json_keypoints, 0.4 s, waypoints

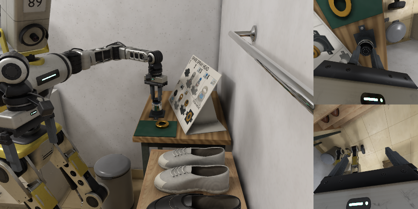R 332 -326 1050, 0 0 -100, 0 -100 0, 110. L 400 391 916, 0 0 -100, -96 30 0, 31. Base. Camera 783 -708 1378, -30 87 -39, 95 31 -4
{"right": {"points": [332.3, -326.2, 1169.8, 332.3, -261.1, 1049.8, 332.3, -391.1, 1049.8]}, "left": {"points": [400.3, 391.3, 1035.6, 375.2, 398.8, 915.7, 424.4, 383.7, 915.5]}, "base": [0.0, 0.0, 0.000]}

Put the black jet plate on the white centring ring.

{"right": {"points": [331.4, -326.7, 1170.1, 331.4, -261.7, 1050.1, 331.5, -391.7, 1050.1]}, "left": {"points": [400.2, 391.3, 1027.6, 380.0, 397.3, 907.7, 419.6, 385.1, 907.6]}}
